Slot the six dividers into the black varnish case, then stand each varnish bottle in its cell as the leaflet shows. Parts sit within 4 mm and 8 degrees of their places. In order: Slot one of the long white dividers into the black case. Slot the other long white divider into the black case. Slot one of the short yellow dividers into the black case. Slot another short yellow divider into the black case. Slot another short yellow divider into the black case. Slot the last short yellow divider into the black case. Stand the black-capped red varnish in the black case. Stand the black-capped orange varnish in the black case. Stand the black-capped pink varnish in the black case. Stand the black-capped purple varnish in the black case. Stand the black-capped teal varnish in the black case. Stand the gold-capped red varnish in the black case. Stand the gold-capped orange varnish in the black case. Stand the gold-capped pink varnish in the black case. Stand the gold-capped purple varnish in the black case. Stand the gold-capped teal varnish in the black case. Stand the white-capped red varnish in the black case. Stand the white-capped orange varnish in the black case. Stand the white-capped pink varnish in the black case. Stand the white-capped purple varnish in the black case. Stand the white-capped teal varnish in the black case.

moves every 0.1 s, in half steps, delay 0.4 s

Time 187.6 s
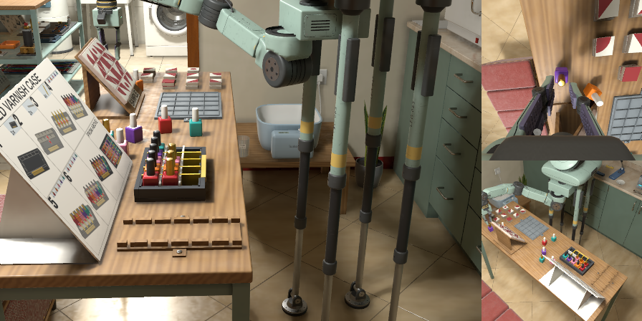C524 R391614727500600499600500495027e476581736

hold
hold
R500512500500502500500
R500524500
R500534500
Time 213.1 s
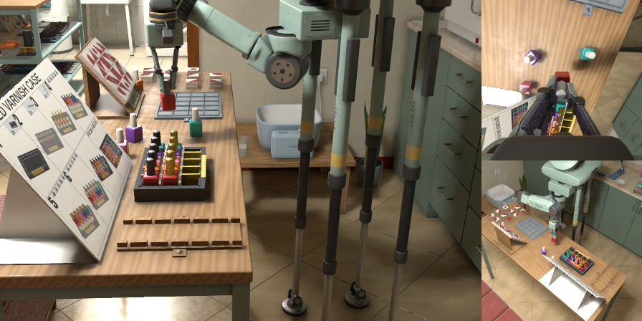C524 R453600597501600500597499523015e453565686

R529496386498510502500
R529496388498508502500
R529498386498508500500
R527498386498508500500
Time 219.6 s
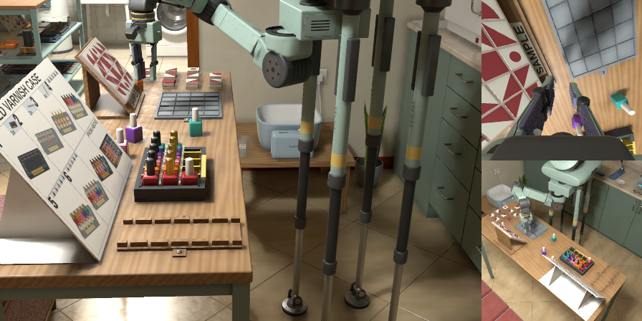C524 R430610657499600499594500466027e473576732

R465500608500508500500
R465500608500510500500e533496518
R468502600502510500500e531478508
R471500590502508502500e522486507
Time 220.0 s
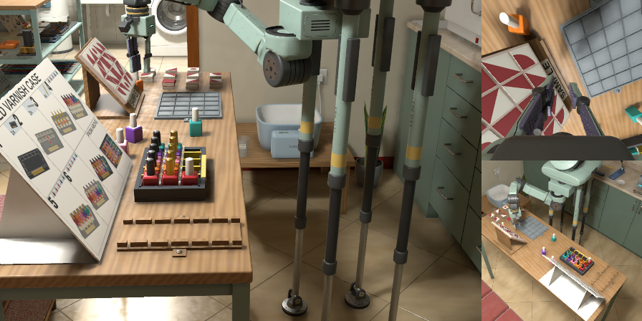C524 R423610680500600499592500460027e484576741

R478506567502506502500
R486518539
R493520516
R496514504
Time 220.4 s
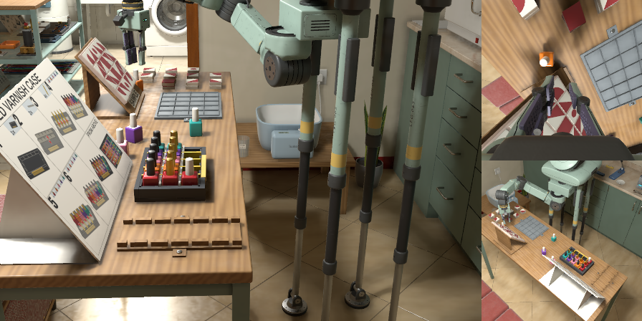C524 R416610702501600499589499454027e491576745

R500508500
hold
hold
hold
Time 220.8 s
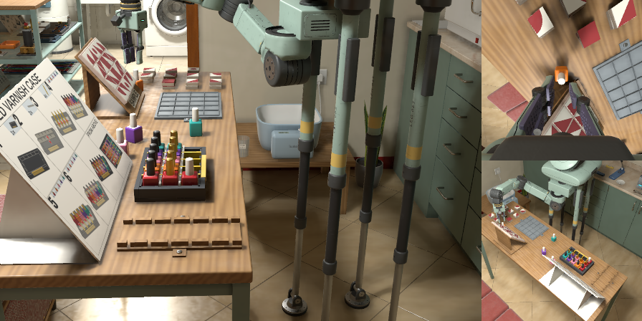C524 R412613712500600500588500452027e492577746

R500510500
R502524500
R502534500
R500536500
R500532498
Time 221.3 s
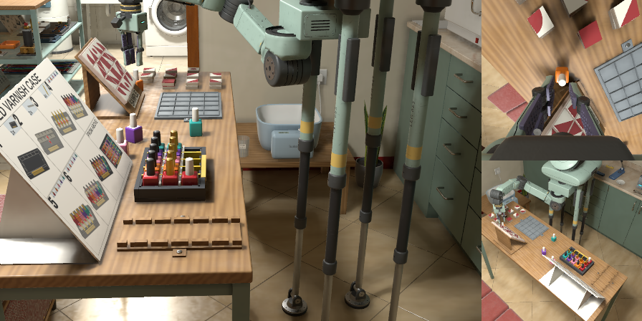C524 R412614712500600500587500452027e492578746

R500526500
R500516500
hold
R500502500
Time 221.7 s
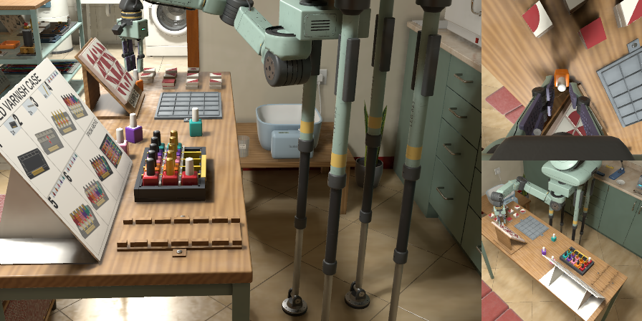C524 R412620712500600500587500452027e493581747

R500500500500500500480
hold
hold
hold
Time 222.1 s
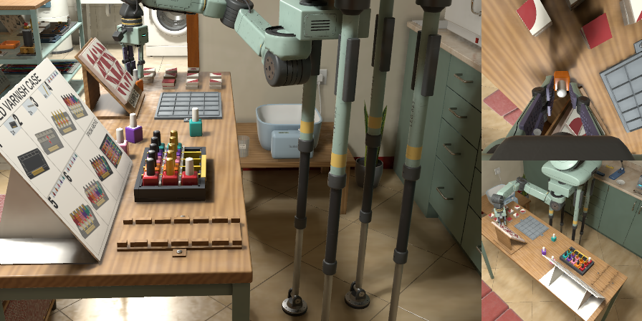C524 R412624712500600500588500452027e493583748

hold
hold
hold
hold
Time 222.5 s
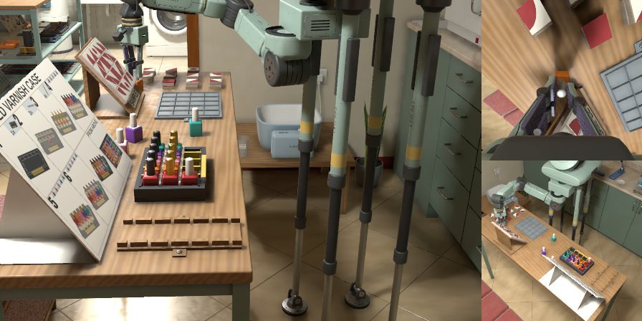C524 R413624712500600500588500452016e493583748

R500496500
R500480500
R500456500
R500428500
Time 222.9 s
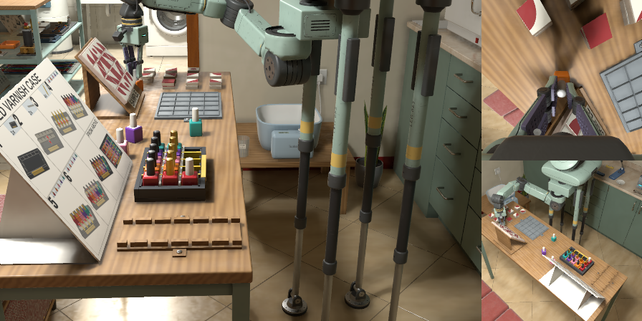C524 R412624712500600500587500452015e493583748

R502410494
R507414476500498500500
R515436453500494500500
R525464424500492498500
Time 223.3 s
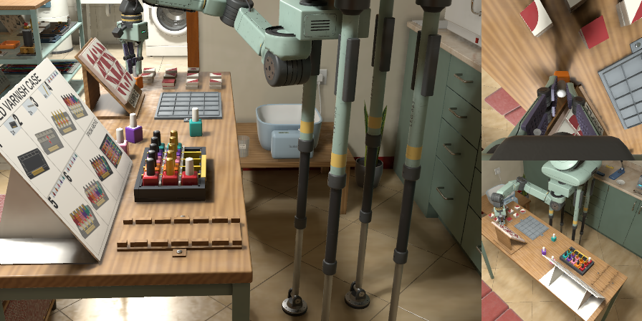C524 R412620712500600500587500452015e493581747

R532484402500490498500
R536496394500490500500
R537498392500490500500
R535496392498492500500
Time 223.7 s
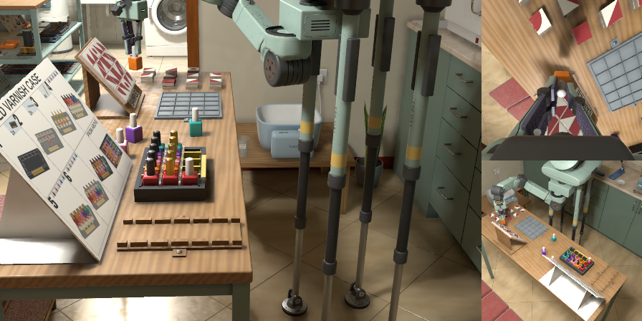C524 R414603707500600500588500453015e492572743

R535496390498490500500
R535498392498490498500
R537498390498490498500
R535496390500490500500e449498457
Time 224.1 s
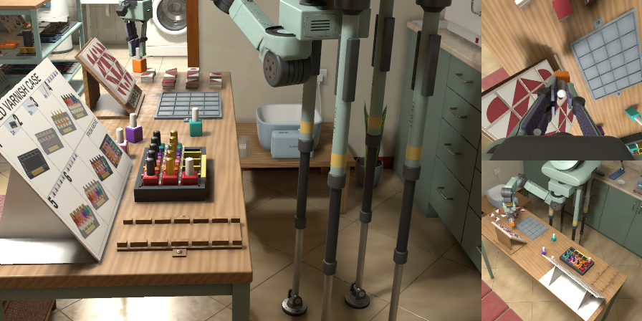C524 R421601686500600501591501460015e488568739

R535496390500490500500e443502451
R535498392498490500500
R537498392498490500500e448494437
R536498394498490500500e442506431
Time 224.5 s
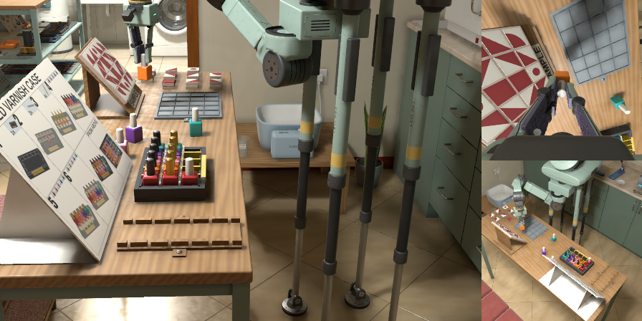C524 R429600663500600500594500466015e482564732

R535498390500490498500e445498421
R535496390500490498500e447500415
R535496392498490500500e448508411
R536498394498490500500e460502410
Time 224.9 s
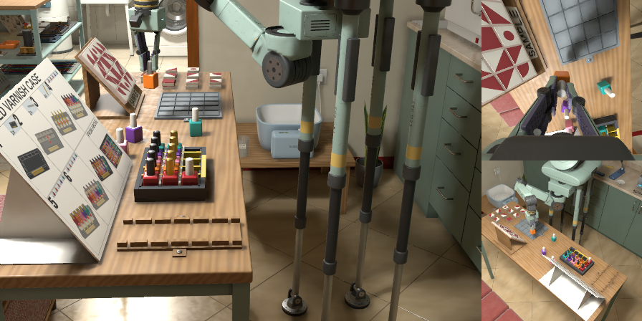C524 R437600640500600500596501473015e470563720

R537498392498490500500e470494404
R535496392498492502500e468508398
R536498394498492502500e473510393
R536500394500490500500
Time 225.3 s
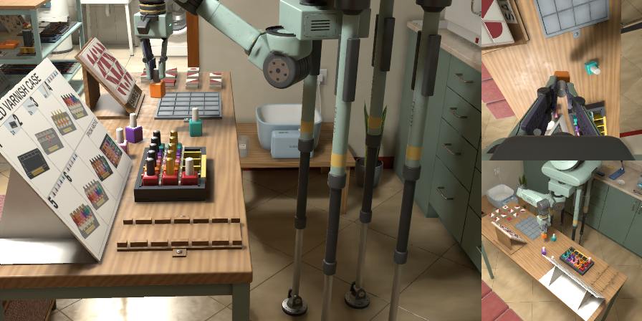C524 R444599617500600500598500480015e459564702

R535498392500490500500
R535496390498490500500
R535496392498490500500
R536498394498490500500
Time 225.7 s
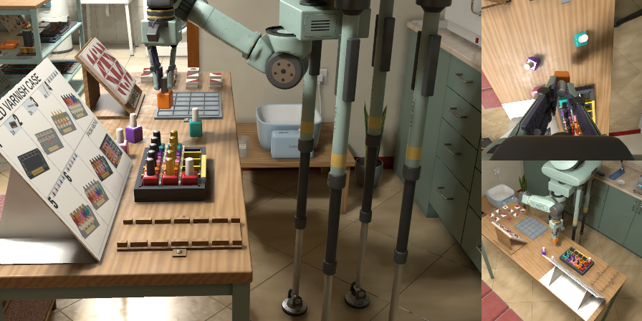C524 R452599594500600500599500487015e452564680

R535498392498490502500
R535498390498490502500
R534496396498490502500
R529498410498492500500
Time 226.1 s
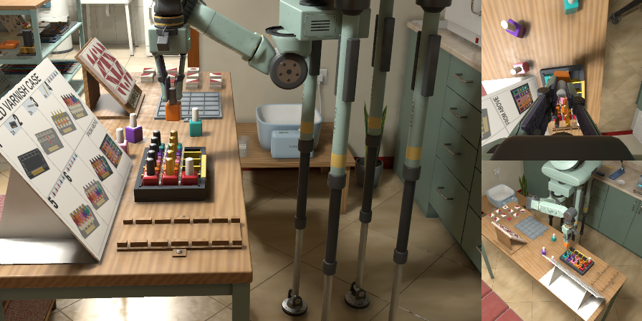C524 R460598571501600501600499494015e454563657

R522500429498494500500
R510510459
R505518482498498502500
R500520496498498500500
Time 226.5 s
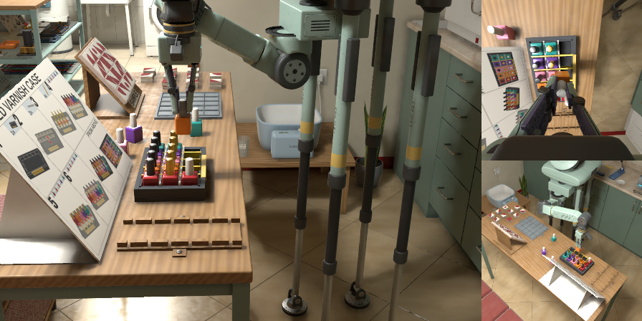C524 R468597548500600501600500501015e461564634

R498514500
R498508500
hold
hold
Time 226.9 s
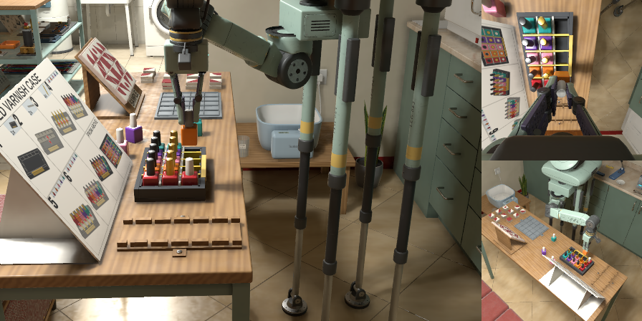C524 R471599538500600500600500504015e466566624

hold
R500516500
R500534500
R500550500
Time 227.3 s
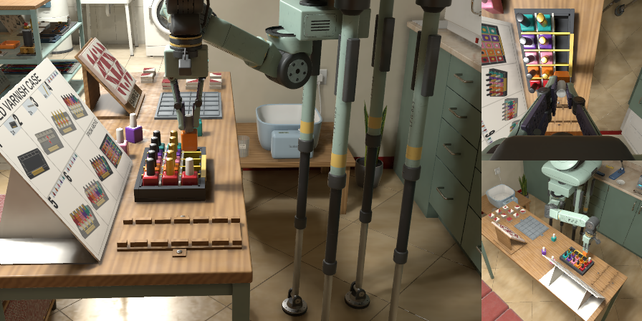C524 R471601538500600500600500505015e465567624

R500554498500498500500
R502544500
R502534500
R498528500
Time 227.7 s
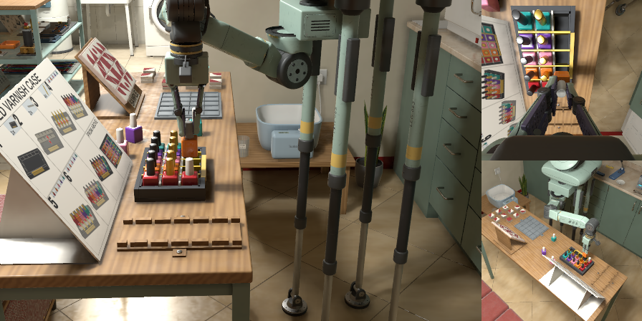C524 R471606538500600500600500505015e464568624

R498532500
R498530500
R500526500
R502516500
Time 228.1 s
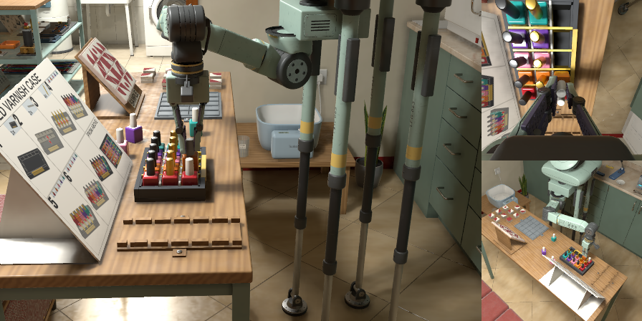C524 R471615538500600500600500506015e461572625

hold
hold
R500502500500500500512
hold
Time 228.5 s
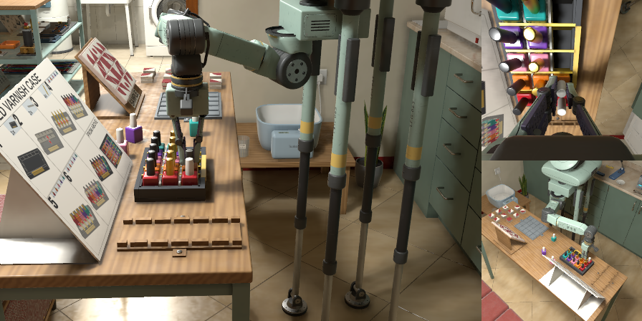C524 R471621538500600500600500506015e459575626

hold
hold
hold
hold
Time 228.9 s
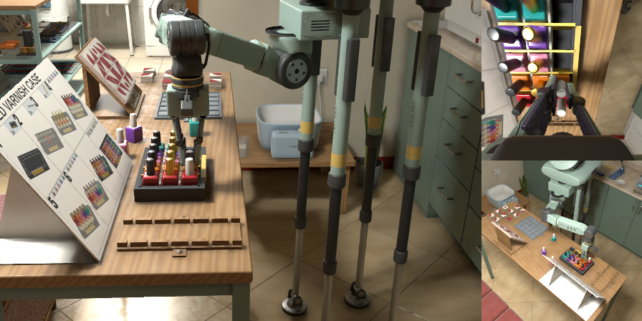C524 R471621538500600500600500506017e459575626

R500490500
R500472500
R498456500
R494444504
R483452517
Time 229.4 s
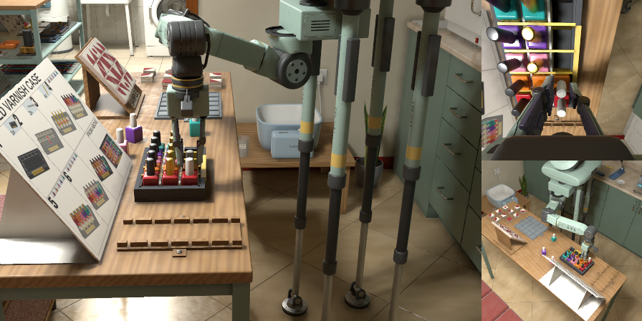C524 R471621538500600500600500506027e459575626

R464472532
R443490550
R430500562500502500500
R422502569
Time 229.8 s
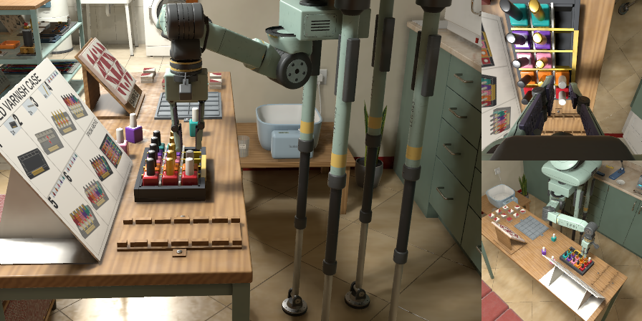C524 R470612538500600500600500506027e461571626

R420502569
R422500569
R422502569502502500500
R420502571
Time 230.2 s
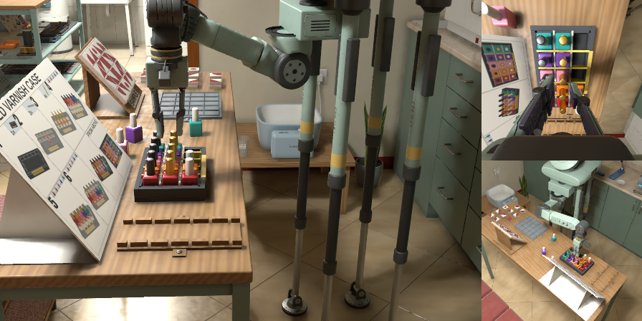C524 R458610549500600500600500505027e456570636

R422502569
R432502562
R445502549500502500500
R462506532
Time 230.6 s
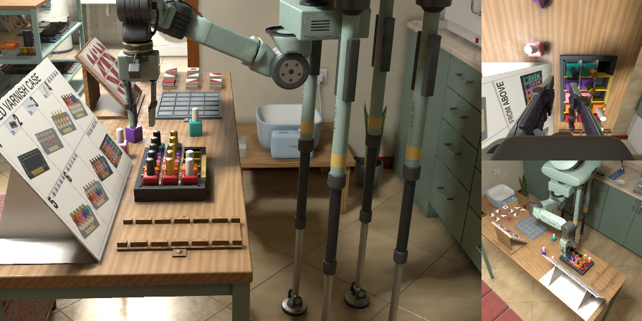C524 R441610564500600500600500504027e451571650

R481516517
R492520506
R498514502
R500506500
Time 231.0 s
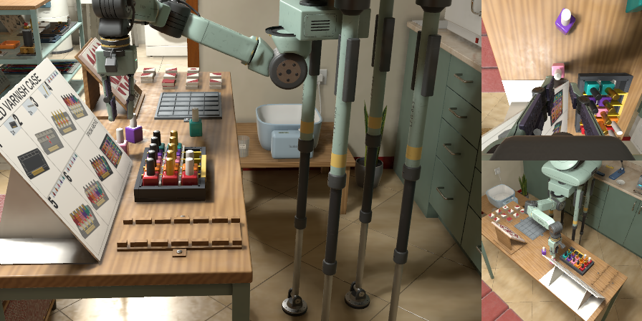C524 R427610576500600500600500503027e448572661

hold
hold
hold
R502512498500498500500
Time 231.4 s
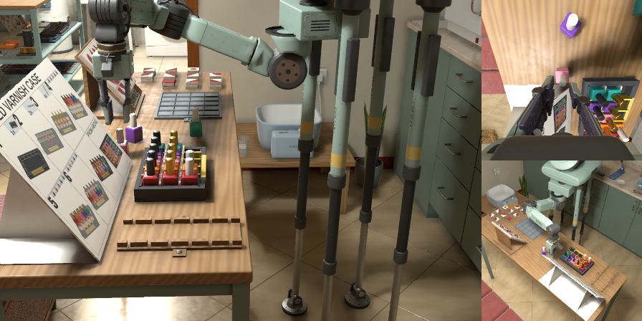C524 R426614578500600500600500503027e447574663

R502524498
R502534498
R502538500
R500534500
R498524500
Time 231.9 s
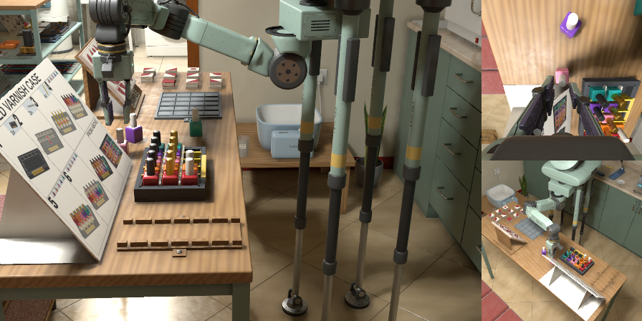C524 R426614577500600500600500504027e447574663

R500514500
R500508500
hold
hold
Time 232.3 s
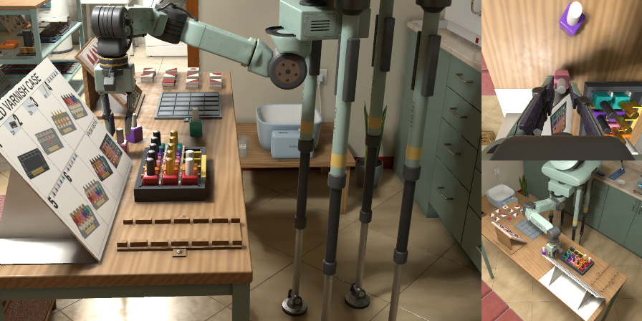C524 R426622577500600500600500504027e446577664

R500498500500500500480
hold
hold
hold
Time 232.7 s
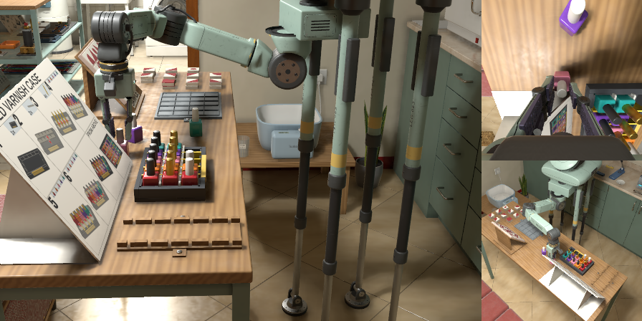C524 R426624577500600500600500504027e446578664

hold
hold
hold
hold
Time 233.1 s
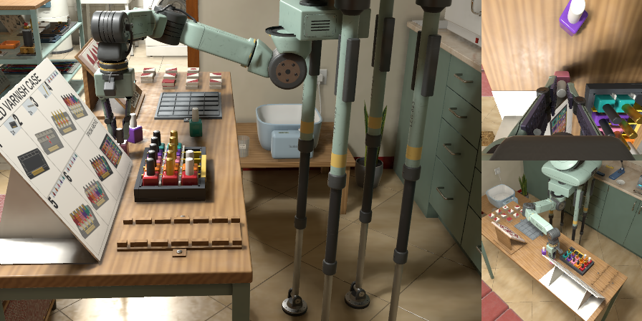C524 R426624577500600500600500504016e446578664

R500498500
R500482500
R502460500
R506434496
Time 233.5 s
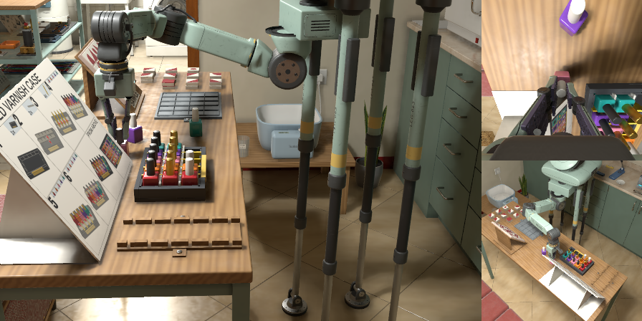C524 R426624577500600500600500504015e446578664

R515416491
R535416478
R556426463
R575450449
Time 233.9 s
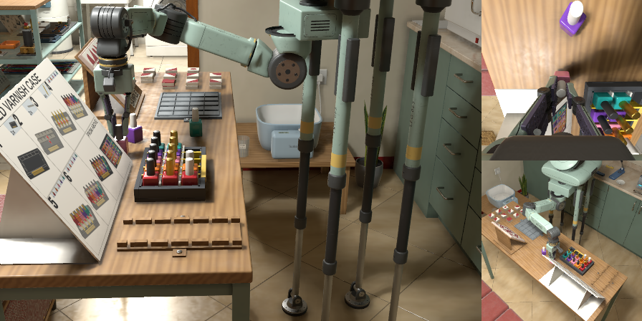C524 R426620577500600500600500504015e446576664

R583472443
R589484441
R589490441
R589492441
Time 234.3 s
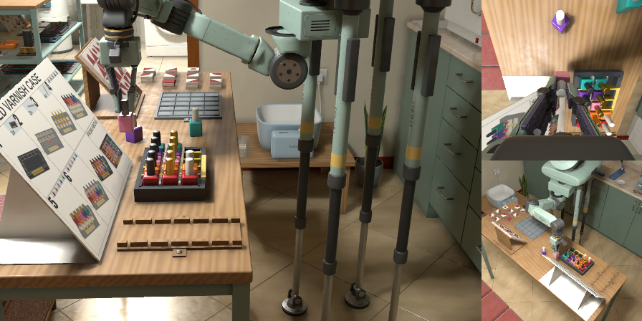C524 R433603573500600500600500504015e450568657

R591492440
R577494449
R564496458
R538506474
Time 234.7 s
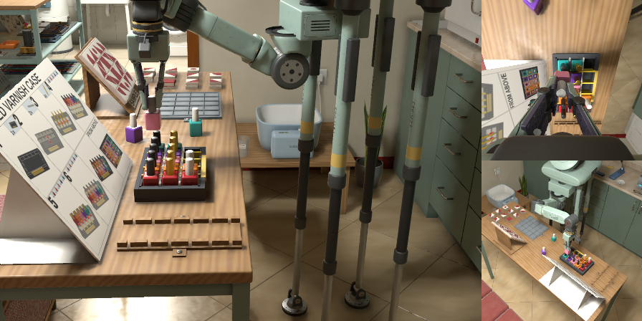C524 R451599561500600500600500504015e455565647

R521516485498498500500
R508518494
R502514500
hold
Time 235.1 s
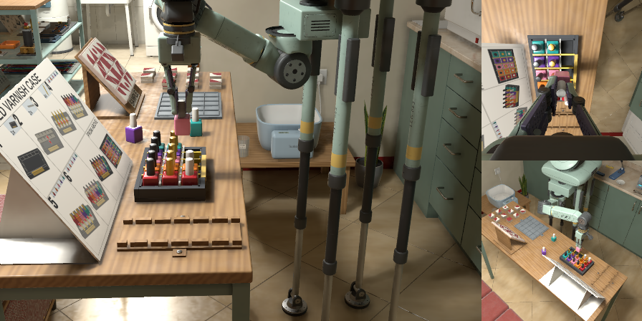C524 R468598550500600500600500504015e460563636

R500504500
hold
hold
hold
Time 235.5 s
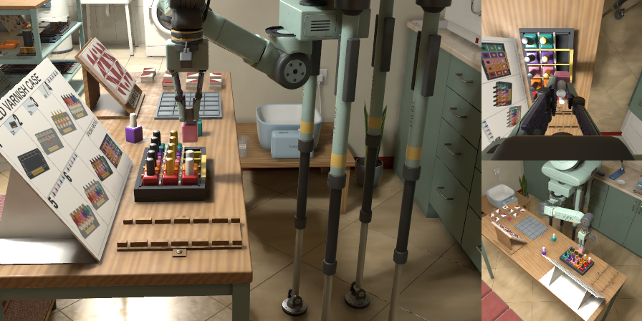C524 R470601548500600500600500505015e460564634

R500516500502500500500
R502534500
R502550498
R500554500
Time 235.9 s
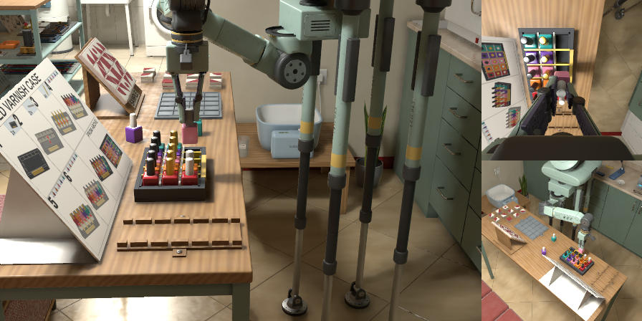C524 R470601548500600499600500505015e460564634

R500546500
R500532500
R500528500
R498532500
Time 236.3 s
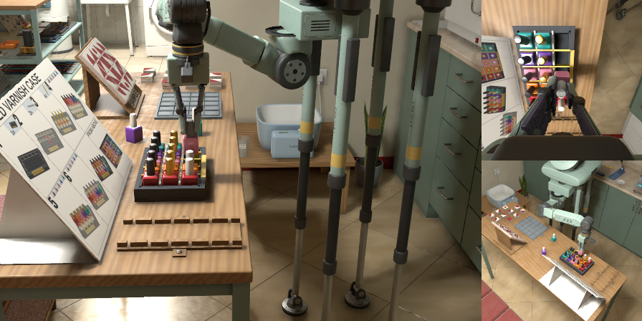C524 R471609547500600500600500505015e459567634

R498532500
R500540500
R500542500
hold
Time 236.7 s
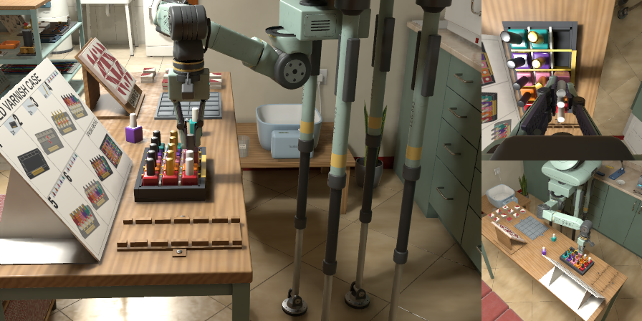C524 R471616548500600500600500505015e456570635

hold
hold
R502528500
R502514500
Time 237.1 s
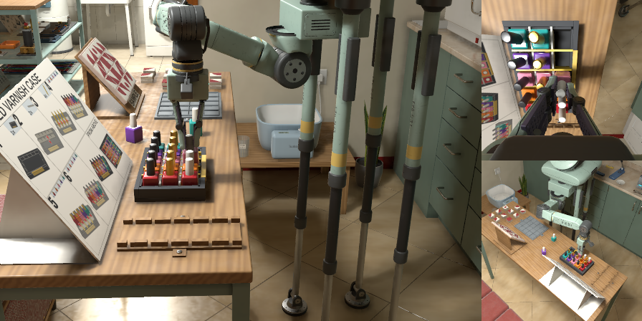C524 R470616548500600499600500505015e456571636

R502502500
R504490500502498502500
R502488500
hold
hold
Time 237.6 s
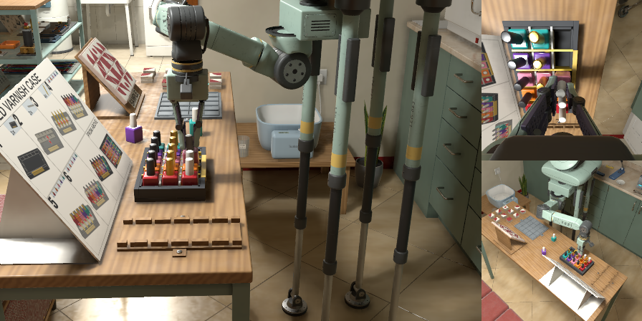C524 R470616548500600500600500505015e456571636

R500500500
hold
hold
R500502500500500504500
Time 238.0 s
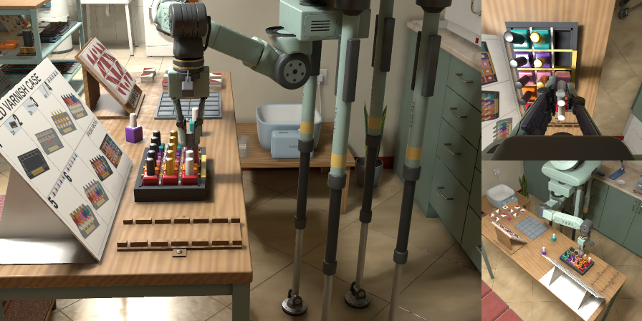C524 R470615547499600500600501506015e457570635

R500504500500498508500
R500506500
R500508502
R500512502
R500512500
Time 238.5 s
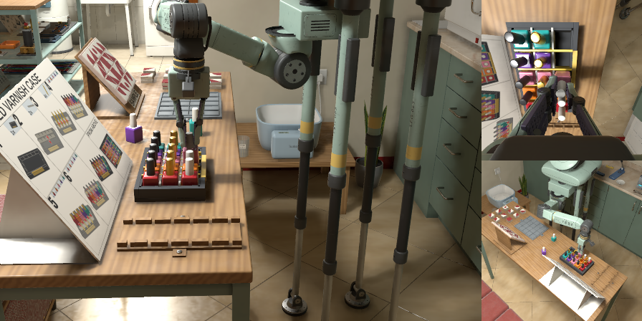C524 R470615548497600501600503506015e457569635

hold
hold
R500500500
hold
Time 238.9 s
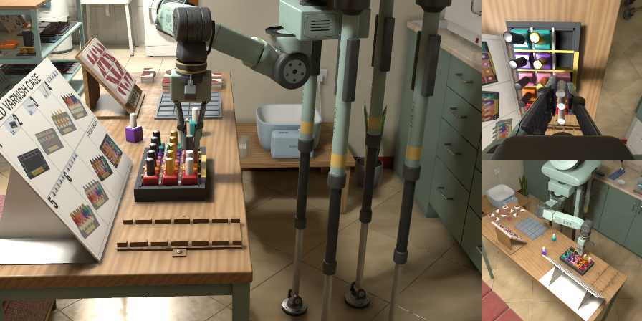C524 R471617548496600501600504507015e457569635

R500502500
R500510500
R500518500
R500518500
R500512500
R500508500
